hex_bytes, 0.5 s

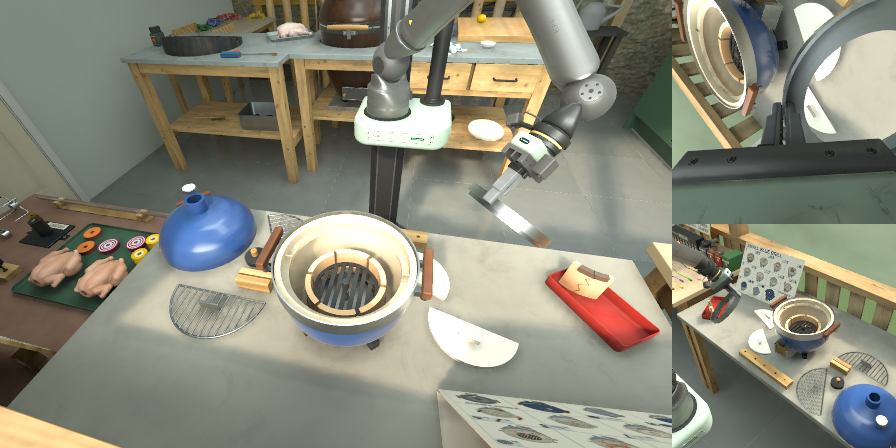R 296 392 486, -60 76 -26, 70 65 30, 3. Base. Camera 644, -3 68 73, 100 4 0

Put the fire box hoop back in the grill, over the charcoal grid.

8FE2A898C77E9899D3FFE800800800
